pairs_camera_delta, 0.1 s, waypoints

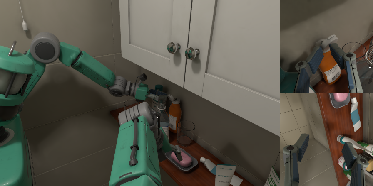R 84 207 634, 40 65 64, 90 -43 -13, 62. L 113 16 967, 98 21 5, -5 44 -90, 15. Camera 1764, 0 -90 -44

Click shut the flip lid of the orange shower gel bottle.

R: position x=-1 y=+0 z=-1 rotation rx=+0.2 ry=+0.2 rz=+0.0 | L: position x=+25 y=-20 z=+8 rotation rx=+0.0 ry=-3.3 rz=-1.6
